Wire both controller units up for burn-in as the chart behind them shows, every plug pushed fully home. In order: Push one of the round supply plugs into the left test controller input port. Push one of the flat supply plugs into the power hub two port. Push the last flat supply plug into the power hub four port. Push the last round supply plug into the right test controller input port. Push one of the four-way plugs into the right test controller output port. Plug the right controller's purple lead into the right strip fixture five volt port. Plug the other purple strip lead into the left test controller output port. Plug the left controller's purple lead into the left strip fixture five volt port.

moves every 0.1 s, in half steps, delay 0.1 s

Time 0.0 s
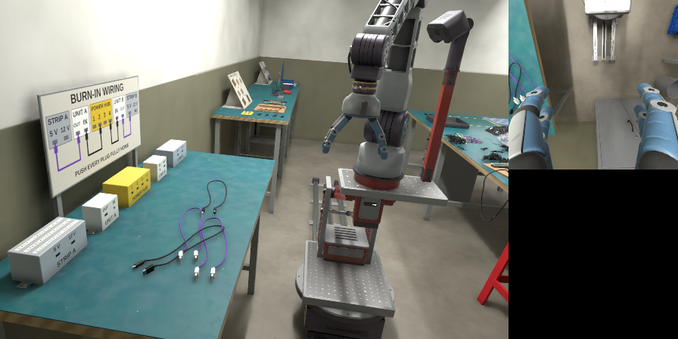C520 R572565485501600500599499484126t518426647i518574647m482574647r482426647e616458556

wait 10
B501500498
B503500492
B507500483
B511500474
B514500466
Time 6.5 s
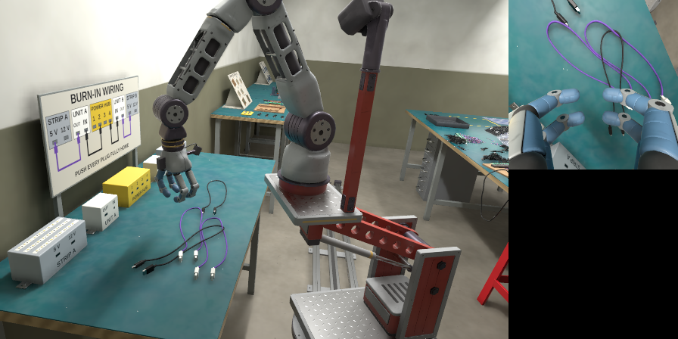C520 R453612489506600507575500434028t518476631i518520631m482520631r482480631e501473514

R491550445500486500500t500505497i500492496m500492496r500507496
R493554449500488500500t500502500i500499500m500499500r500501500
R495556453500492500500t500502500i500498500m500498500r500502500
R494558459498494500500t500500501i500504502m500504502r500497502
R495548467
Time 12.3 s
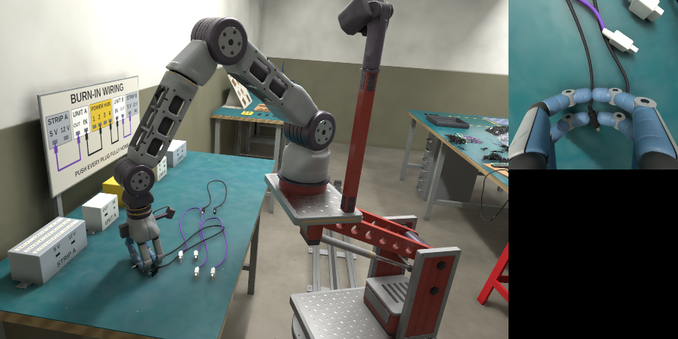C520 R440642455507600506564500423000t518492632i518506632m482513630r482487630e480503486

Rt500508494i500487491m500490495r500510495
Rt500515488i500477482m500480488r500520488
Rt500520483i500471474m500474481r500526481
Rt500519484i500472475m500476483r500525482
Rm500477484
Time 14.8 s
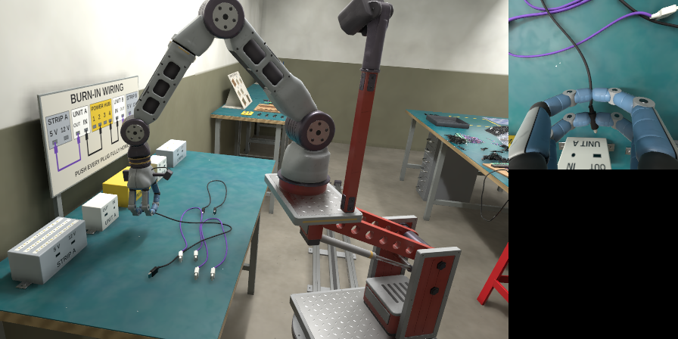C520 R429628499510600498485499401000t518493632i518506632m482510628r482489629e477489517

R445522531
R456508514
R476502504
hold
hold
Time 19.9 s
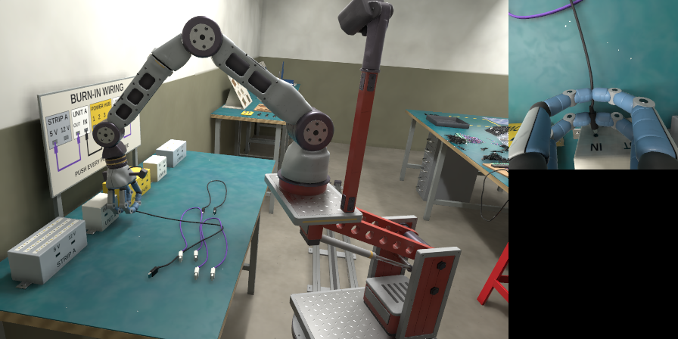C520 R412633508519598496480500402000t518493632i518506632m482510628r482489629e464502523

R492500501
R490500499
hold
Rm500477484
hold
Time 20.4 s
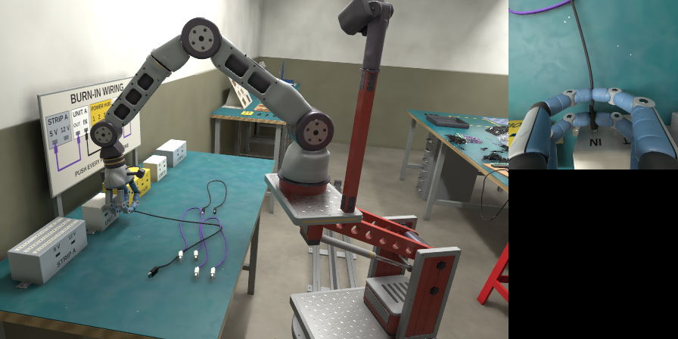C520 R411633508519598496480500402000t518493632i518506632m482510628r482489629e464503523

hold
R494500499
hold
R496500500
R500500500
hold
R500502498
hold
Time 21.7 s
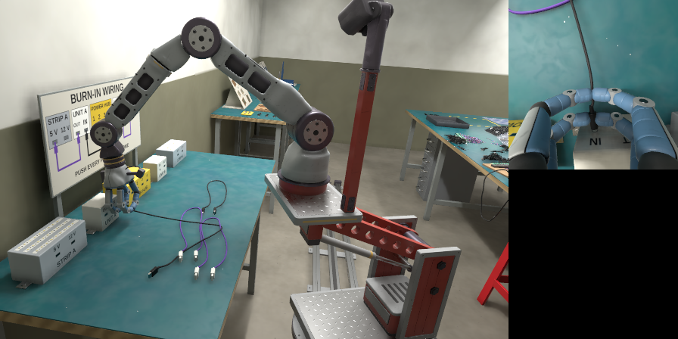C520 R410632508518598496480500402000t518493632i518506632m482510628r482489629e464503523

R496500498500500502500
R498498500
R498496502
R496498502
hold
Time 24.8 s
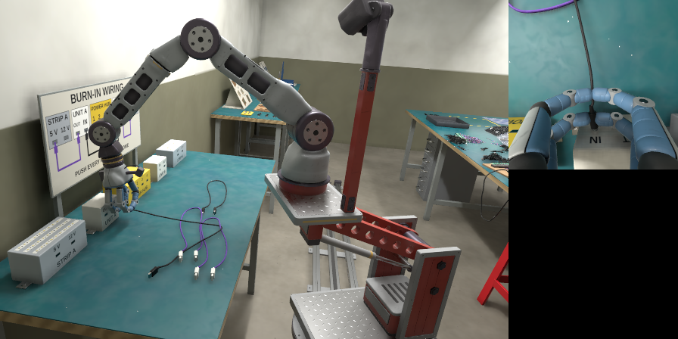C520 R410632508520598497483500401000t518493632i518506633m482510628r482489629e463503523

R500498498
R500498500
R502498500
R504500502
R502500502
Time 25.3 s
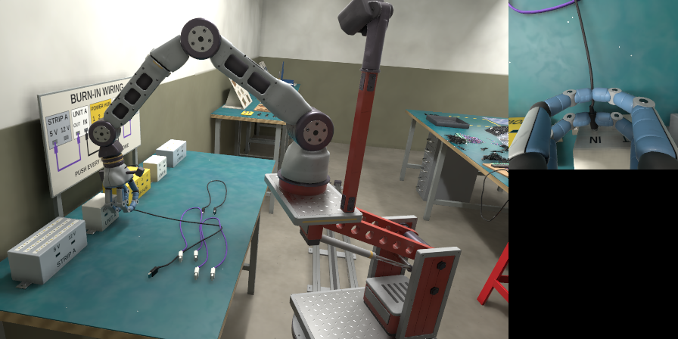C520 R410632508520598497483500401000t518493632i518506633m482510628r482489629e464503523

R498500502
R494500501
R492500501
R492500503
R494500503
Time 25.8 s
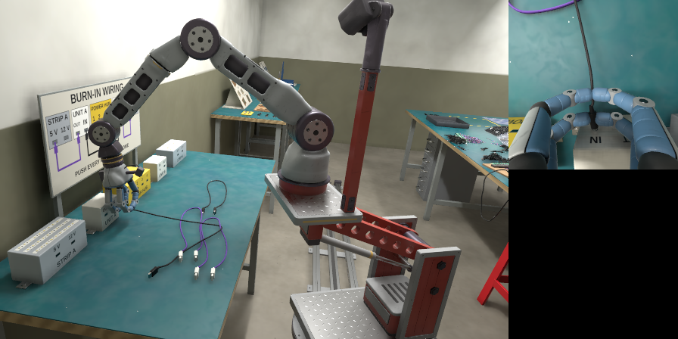C520 R410632508521598497483500401000t518493632i518506633m482510628r482489629e463504523

R498502502m500476484
hold
hold
R500504500
hold
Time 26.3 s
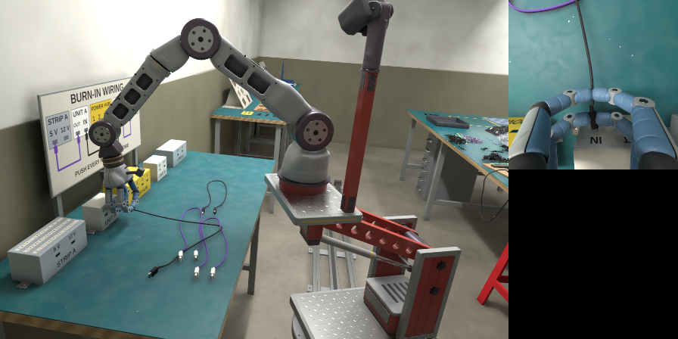C520 R410632509520598497483500401000t518493632i518506633m482510628r482489629e463503523

R500502498
R500500496
hold
R498502498
R496504500
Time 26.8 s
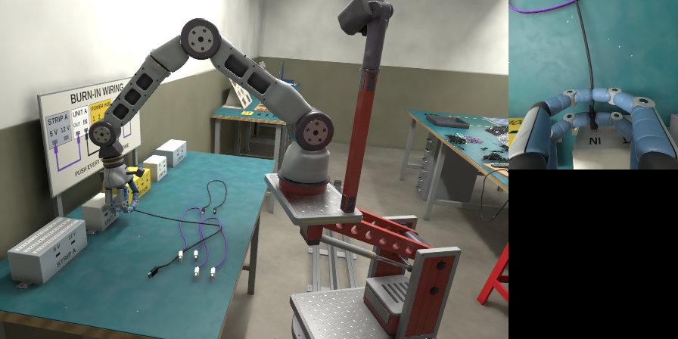C520 R410632508520598497483500401000t518493632i518506633m482509628r482489629e463503523

R494502499i500470474
hold
R494500499
R494500501t500520483
hold
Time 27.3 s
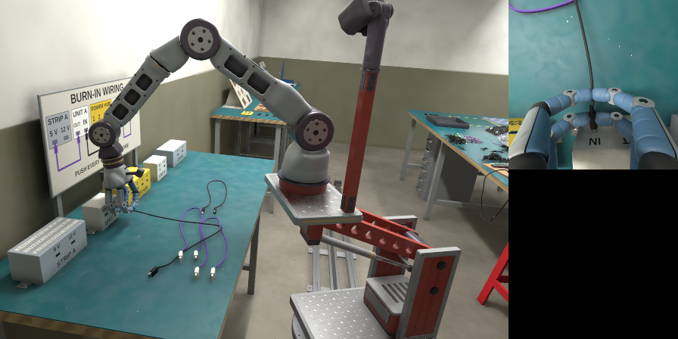C520 R410633508520598497483500402000t518493632i518506633m482509628r482489629e463504523

hold
R494498499
R496498498
R498496496
Rr500526481
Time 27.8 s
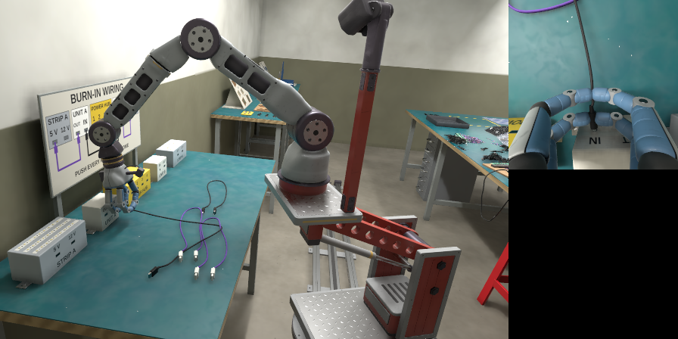C520 R410632508520598497483500402000t518493632i518506633m482509628r482489630e463503523

R500498498
R500498500
R498496498
R496498498
R494498499m500477483
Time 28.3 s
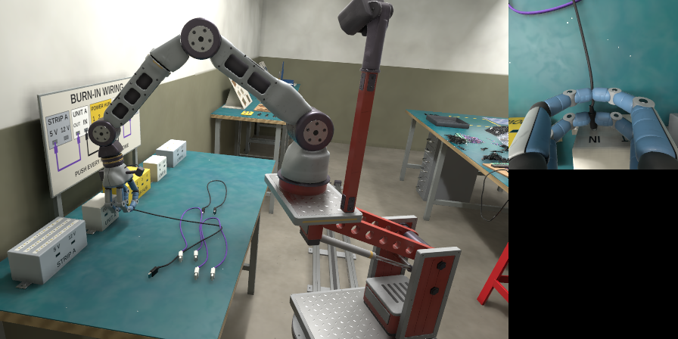C520 R410632508520598497483500402000t518493632i518506633m482509629r482489630e464503523

R494500499
R492500499
hold
R492498501
R494498501
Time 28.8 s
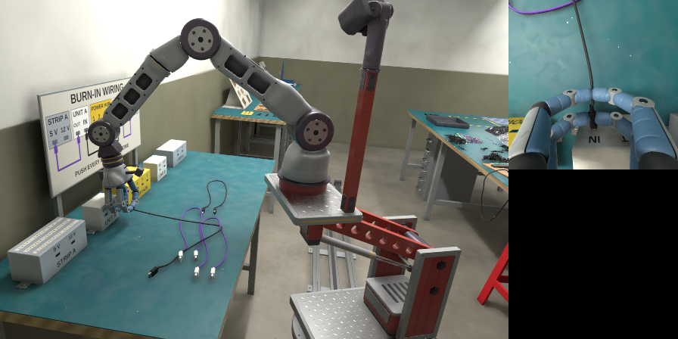C520 R410632508521598497483500402000t518493632i518506633m482509629r482489630e463504523

R496498500
R498498500
R498496502
Ri500470473
R502498504
R500500504
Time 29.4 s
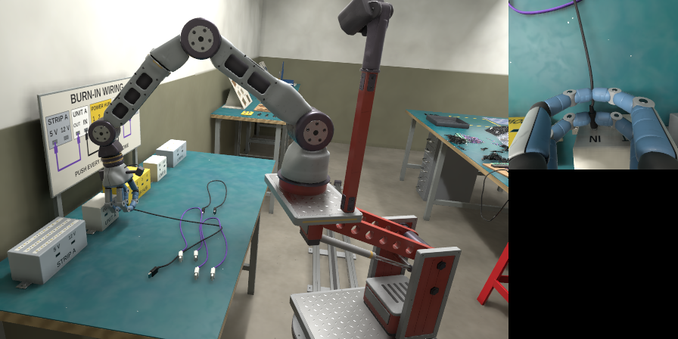C520 R410632508520598497483500401000t518493632i518506633m482509629r482489630e464503523

R498498504
R496498504
R494498503m500476482
hold
R495498506
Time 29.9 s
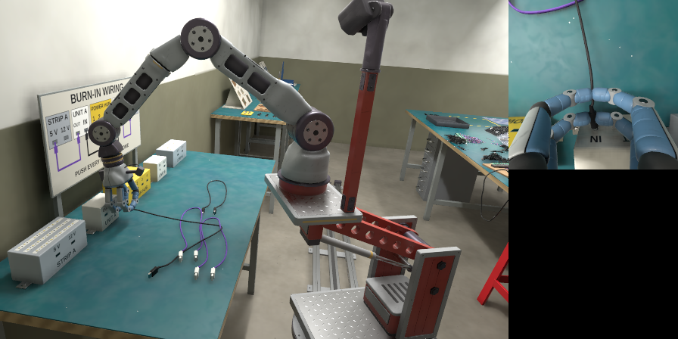C520 R410632509521598497483500401000t518493632i518506633m482510629r482489630e463503523

R499500506
R498500504
R496500500
hold
R494500501
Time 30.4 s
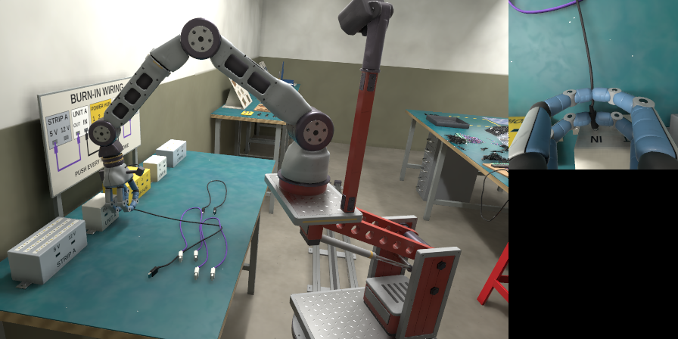C520 R410632509520598497484500401000t518493632i518506633m482510629r482489630e463503523

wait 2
R498502504
R500504504
hold
R502504504
R500502502m500476483
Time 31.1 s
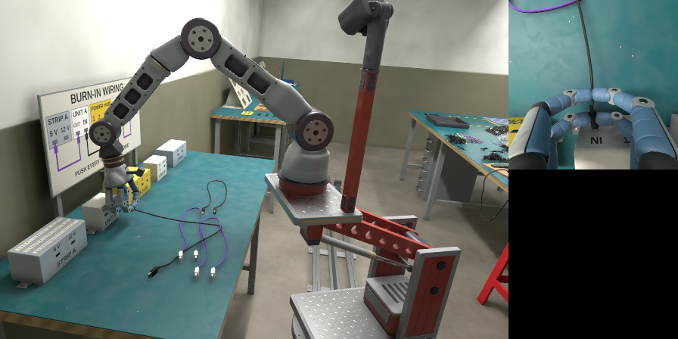C520 R410632509520598497483500401000t518493632i518506633m482510629r482489630e464503523

R498502500
R496502500
hold
R494500501
R496502502
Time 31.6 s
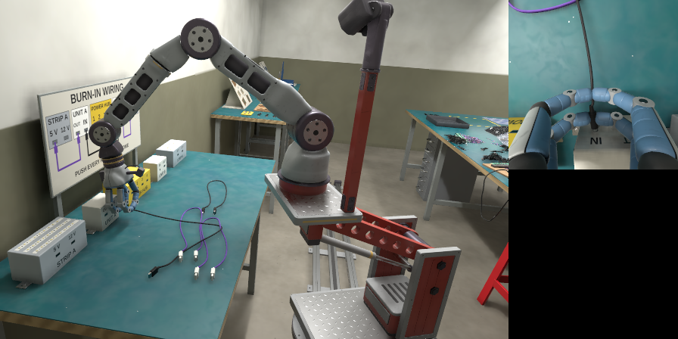C520 R410632509520598497483500401000t518493632i518506633m482510629r482489630e463503523

R498506500
hold
R500504500
R500504498
R500502498
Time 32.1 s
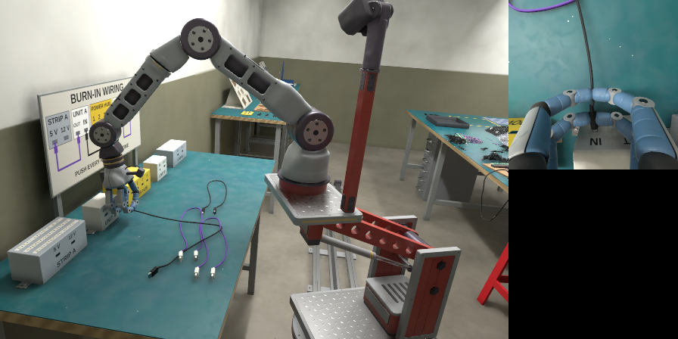C520 R410633508520598497483500401000t518493632i518506633m482510629r482489630e463503523

R498500500
R496500500
R494502499
hold
R496504500
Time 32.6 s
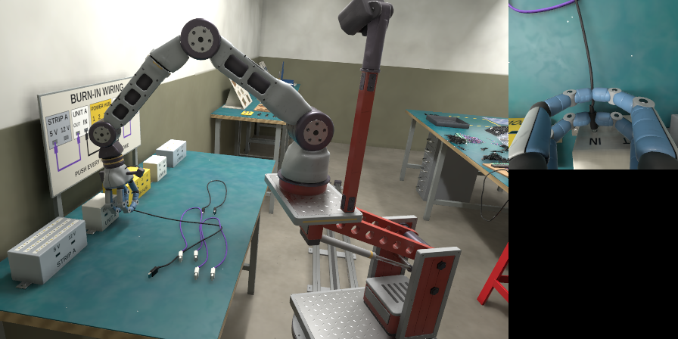C520 R410632508520598497483500401000t518493632i518506633m482509629r482489630e463504523

R498502496
R498498498
R496498500
hold
R494500499
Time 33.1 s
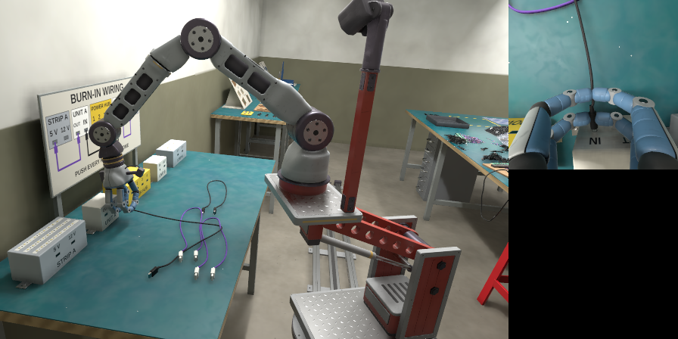C520 R410632508520598497483500402000t518493632i518506633m482509629r482489630e463503523

hold
R494500497
R496500496
R496502496
R499500494
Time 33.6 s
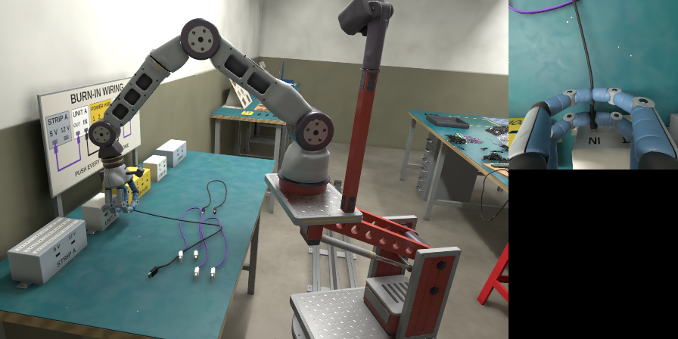C520 R410632508520598497483500402000t518493632i518506633m482509629r482489630e463503523

R500498498
hold
R496498500
R496500500
R494500499
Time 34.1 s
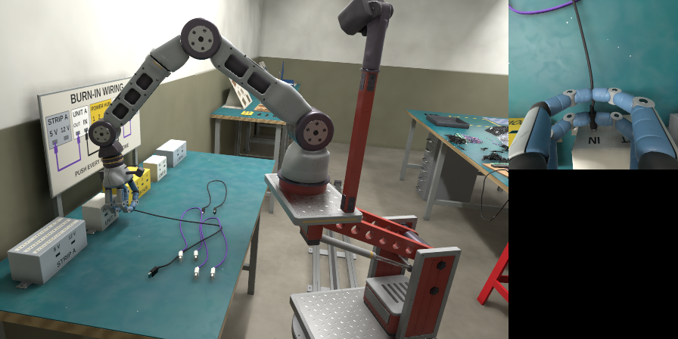C520 R410632508520598497482500402000t518493632i518506633m482509629r482489630e464503523

hold
R496498498
R498496496
hold
hold
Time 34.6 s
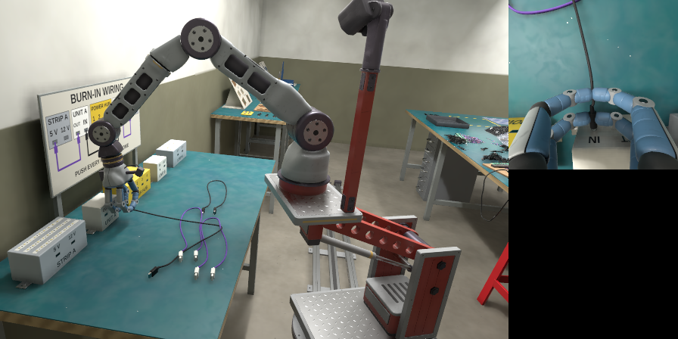C520 R410632508520598497483500402000t518493632i518506633m482509629r482489630e464503523

R500498498
R500498500
R498498500
R494500499
R494500501
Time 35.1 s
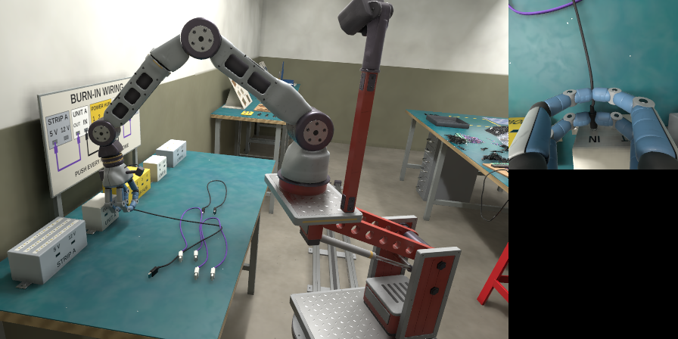C520 R410632508520598497483500402000t518493632i518506633m482509629r482489630e464503523

R492498501
R494496497
R496498500
R498498502
hold
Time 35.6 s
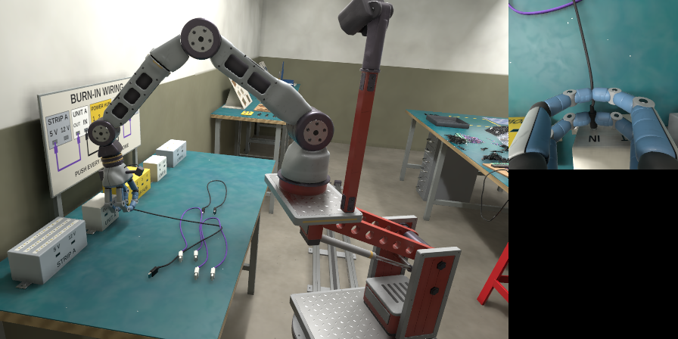C520 R410631508520598497483500402000t518493632i518506633m482509629r482489630e464503523

R496498502
R494498501
hold
R494498501
R496498504
R497496506
hold
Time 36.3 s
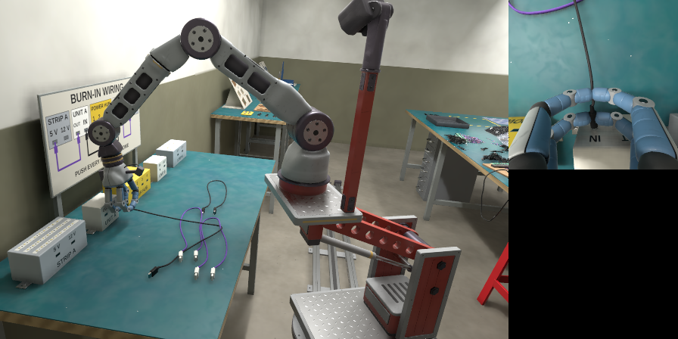C520 R410631508520598497483500401000t518493632i518506633m482510629r482489630e464503523

R502498504
R500500502m500475482
R496500502
hold
R494498503
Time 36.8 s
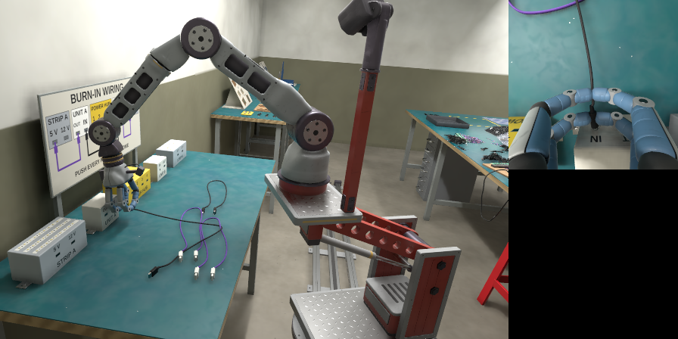C520 R410631509520598497483500401000t518493632i518506633m482510629r482489630e464503523

hold
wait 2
R510500499
R518500498
R518498500
R504498500
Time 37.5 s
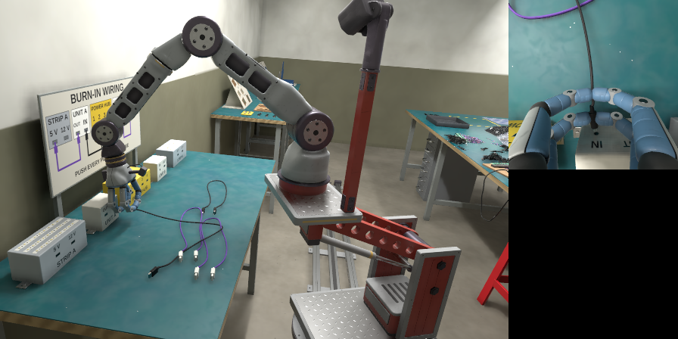C520 R413631509520598497483500401000t518493632i518506633m482510629r482489630e464502523

hold
hold
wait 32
R496504498503504510500
R492508495504506520500
R490506495502504516500
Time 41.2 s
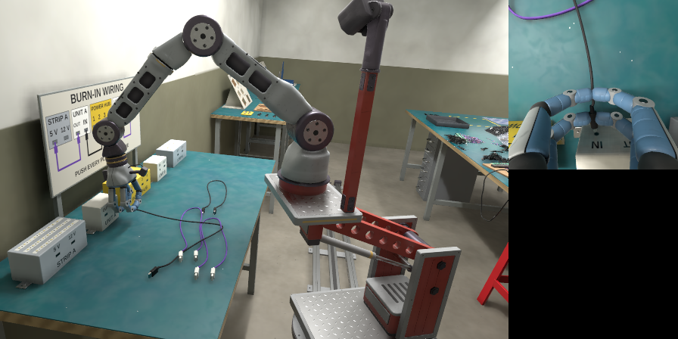C520 R412632508517598497482501402000t518493632i518506633m482510629r482489630e465501523

R490504499
R492500501
R492498501
R492500501
hold
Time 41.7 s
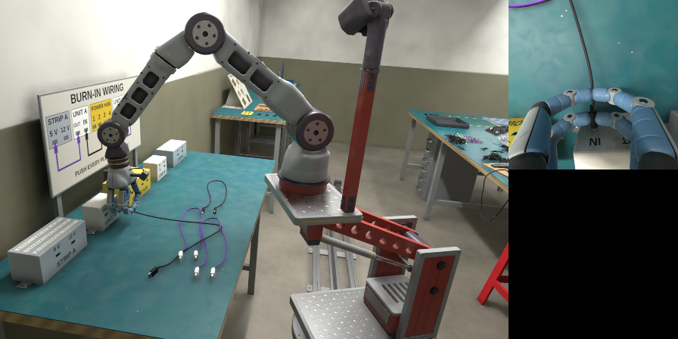C520 R410633508511599498480500402000t518493632i518506633m482510629r482489630e466500522

hold
hold
R494498499
hold
R496500500
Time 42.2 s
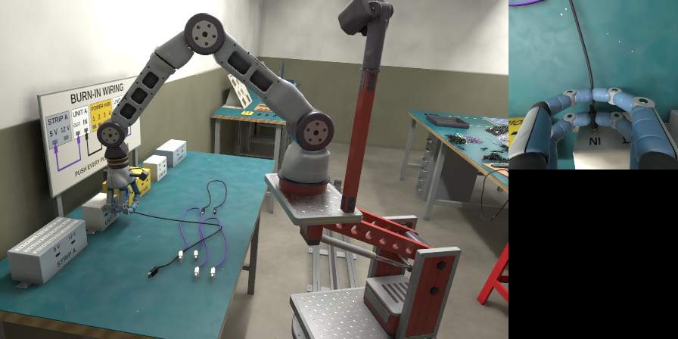C520 R410633508510599498480500402000t518493632i518506633m482510629r482489630e466500522

R498500500
hold
R500498498
hold
R498498500
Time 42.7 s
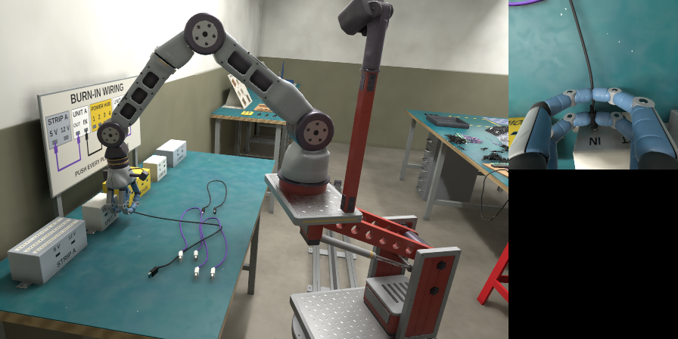C520 R410633508510599498480500402000t518493632i518506633m482510629r482489630e466500522

R496500502
R494500501
hold
R494498499
R496498500
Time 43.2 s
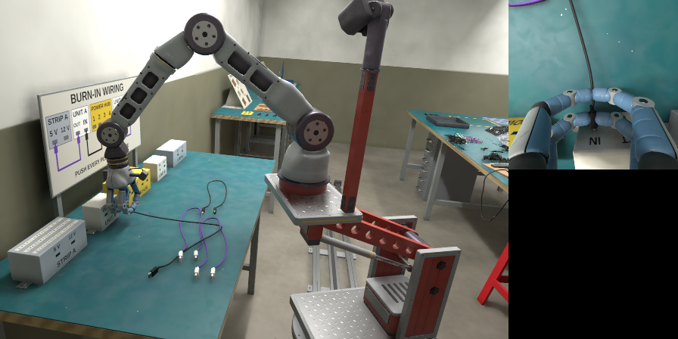C520 R410633508511599498480500402000t518493632i518506633m482510629r482489630e466500522

R500498502
R498500504
R500502502
R500504500
hold
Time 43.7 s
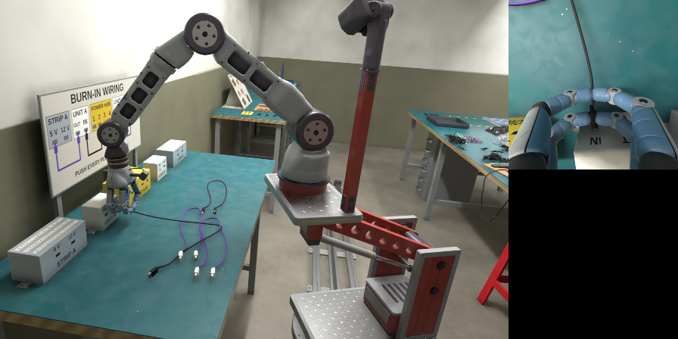C520 R410633508510599498480500402000t518493632i518506633m482510629r482489630e466500522

R498502502
R496500504
hold
R496502502
R498502500
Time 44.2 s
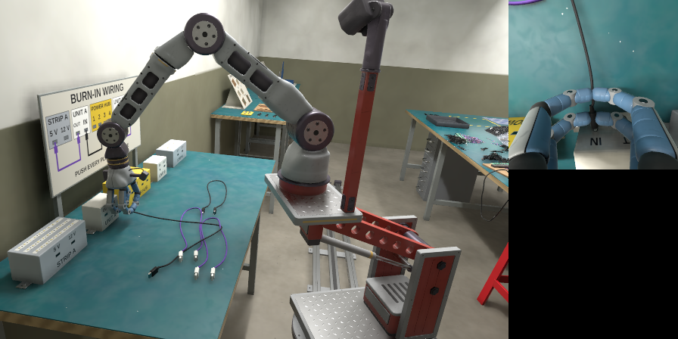C520 R410633508510599498480500402000t518493632i518506633m482510629r482489630e466500522

R498502498
hold
R500502498
R502500496
R500500496
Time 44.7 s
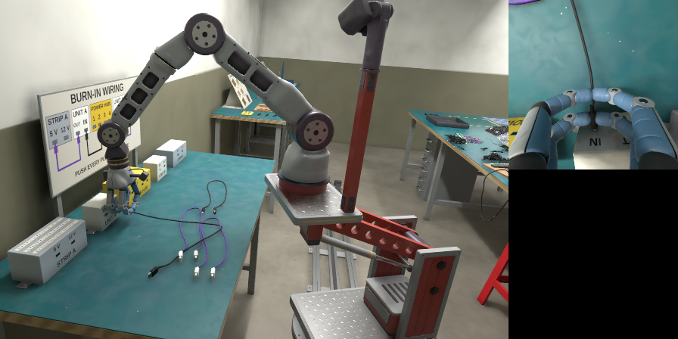C520 R410633508510599498480500402000t518493632i518506633m482510629r482489630e466500522

R496502498
R494502499
R492500499
R492500499
R492500501
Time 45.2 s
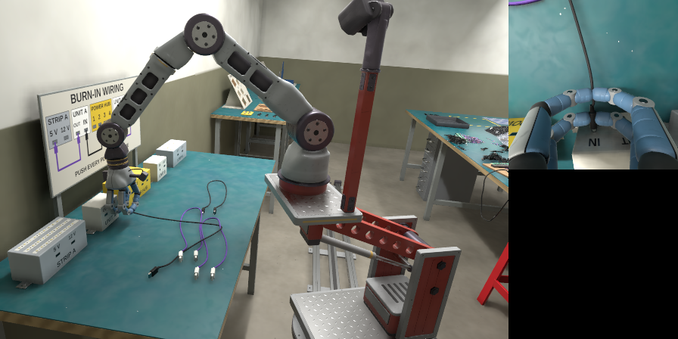C520 R410633508510599498480500402000t518493632i518506633m482509629r482489630e466500522

hold
R494500499
R494498499
hold
hold
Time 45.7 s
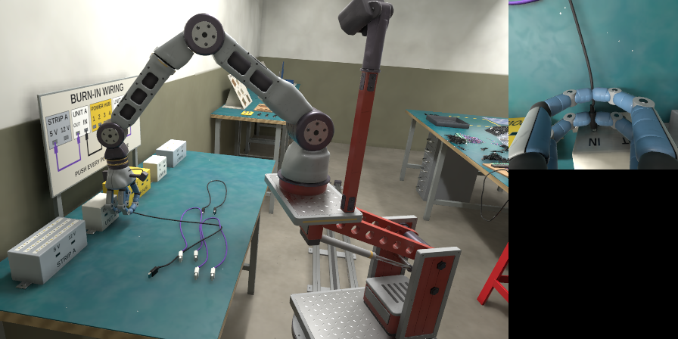C520 R410633508510599498480500402000t518493632i518506633m482509629r482489630e466500522

R496500502
hold
R496498498
R498498498
hold
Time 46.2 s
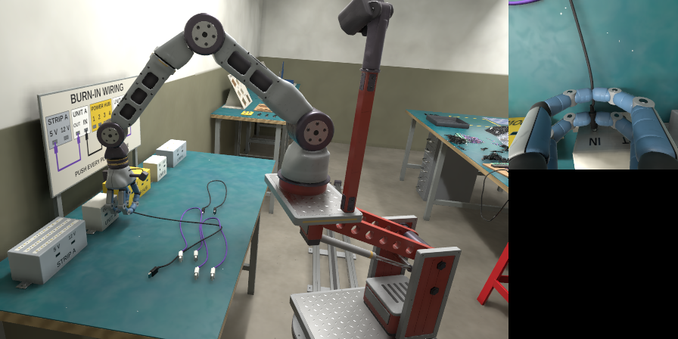C520 R410633508510599498480500402000t518493632i518506633m482510629r482489630e466500522

R496500502
R494500501
hold
hold
R494496497
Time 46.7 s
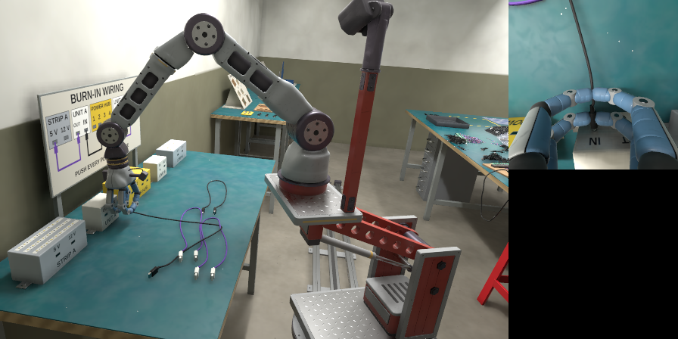C520 R410633508511599498480500402000t518493632i518506633m482510629r482489630e466500522

R496498500
hold
hold
hold
R494500501
R494498501
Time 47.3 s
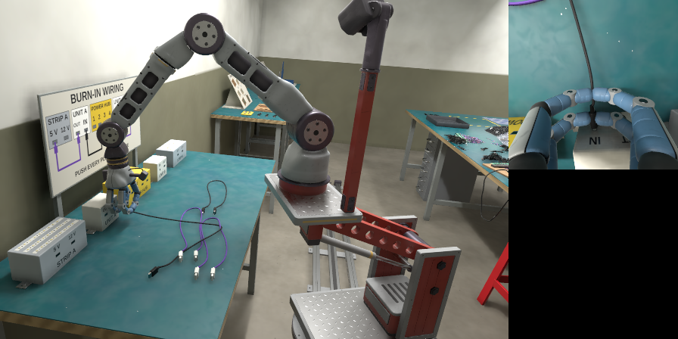C520 R410633508510599498480500402000t518493632i518506633m482510629r482489630e466500522

R496496500
R496498500
hold
R496500502
R494500501
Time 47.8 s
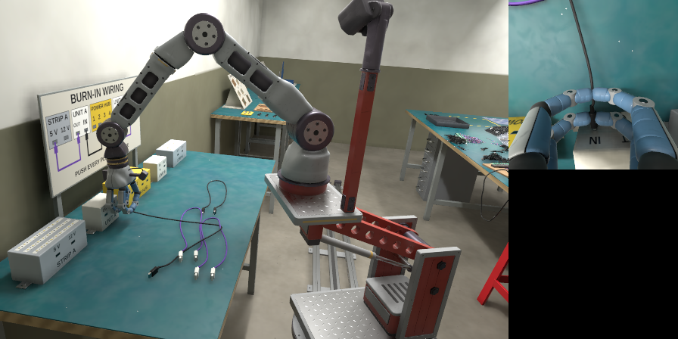C520 R410633508511599498480500402000t518493632i518506633m482510629r482489630e466500522

hold
R494498501
R496496502
R498498502
R496500502
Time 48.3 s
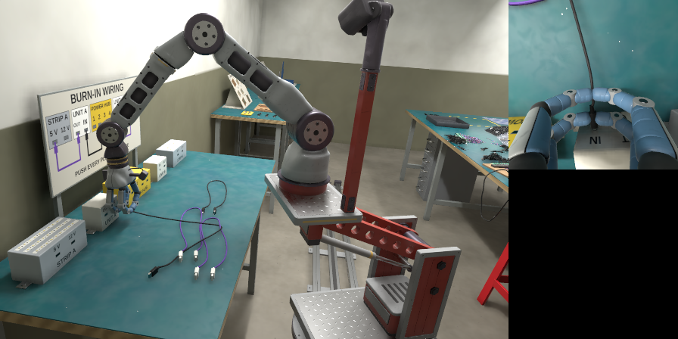C520 R410633508511599498480500402000t518493632i518506633m482510629r482489630e466500522

R494500501
hold
R492498501
R494498503
R498500504
R496500502
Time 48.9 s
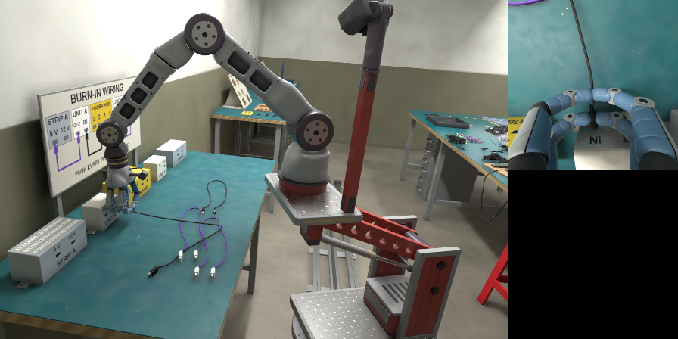C520 R410633508511599498480501402000t518493632i518506633m482510629r482489630e466500522

hold
R494500501
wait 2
R496500502
R498500502
hold
R496500502
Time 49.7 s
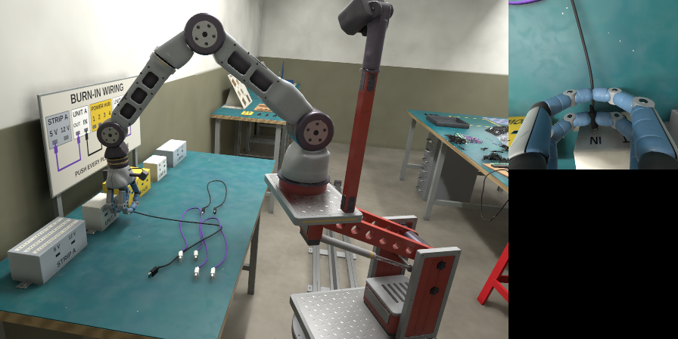C520 R410633508510599498480500402000t518493632i518506633m482510629r482489630e466500522

R494500501
hold
hold
R496502502
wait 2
R496500500
hold
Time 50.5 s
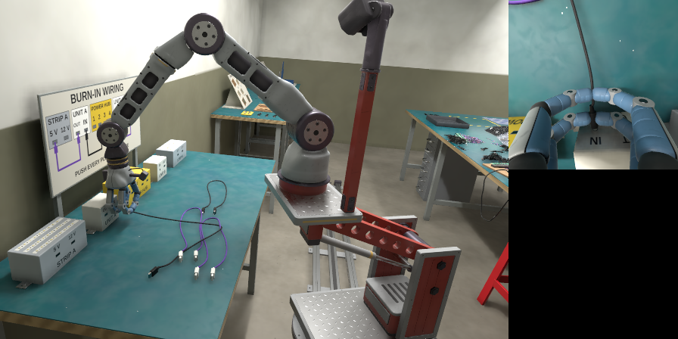C520 R410633508510599498480500402000t518493632i518506633m482510629r482489630e466500522

hold
R496502502
R498504500
R498506500
R500504498
hold
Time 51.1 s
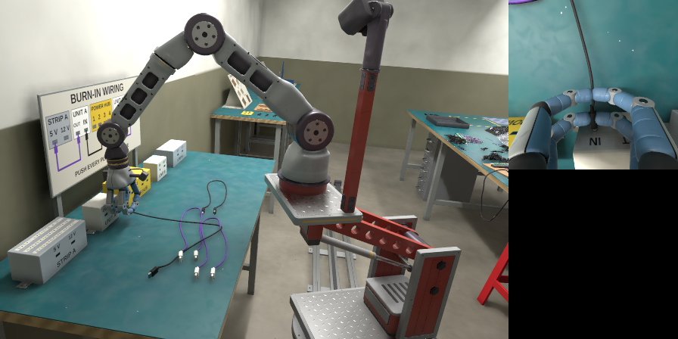C520 R410633508510599498480500402000t518494632i518506633m482510629r482489630e466500522

R500502500
R498500502
R496500502
hold
R494502499
